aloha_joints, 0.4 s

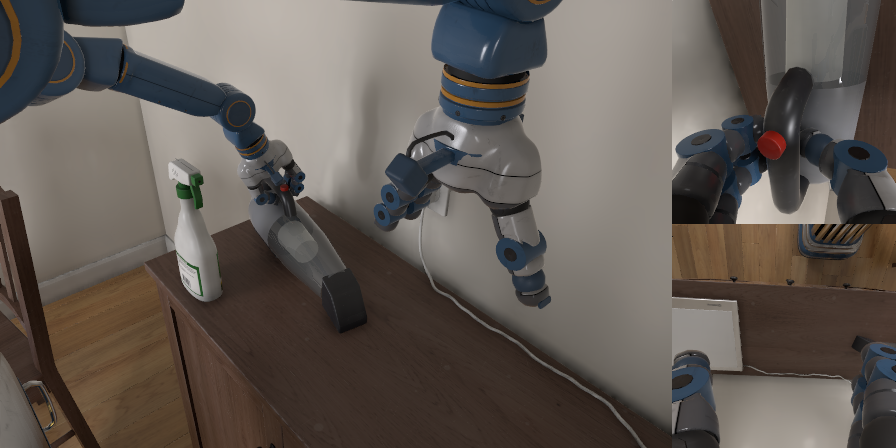R joints 0 24 -11 73 -16 81 -97, 502 -328 1237, 0 0 -100, 0 100 0, 115, tips 0 -72 116, 15 70 117, -15 70 117. L joints 13 68 5 53 -29 34 -6, 717 266 936, 42 -2 -91, -89 16 -42, 19, tips 0 21 116, 15 -21 118, -15 -21 118. Torso joints 267. Camera 176 -558 1511, 53 64 -56, 77 -64 0
[0.225, 1.180, 0.087, 0.919, -0.506, 0.595, -0.099, 0.17, 0.000, 0.021, 0.116, 0.015, -0.021, 0.118, -0.015, -0.021, 0.118, -0.005, 0.413, -0.185, 1.275, -0.275, 1.408, -1.695, 1.00, 0.000, -0.072, 0.116, 0.015, 0.070, 0.117, -0.015, 0.070, 0.117, 0.267]

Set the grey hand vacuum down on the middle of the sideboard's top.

[0.224, 1.178, 0.087, 0.923, -0.507, 0.593, -0.098, 0.00, 0.000, 0.002, 0.105, 0.015, -0.006, 0.110, -0.015, -0.007, 0.110, -0.005, 0.411, -0.185, 1.277, -0.275, 1.407, -1.696, 1.00, 0.000, -0.072, 0.116, 0.015, 0.070, 0.117, -0.015, 0.070, 0.117, 0.267]
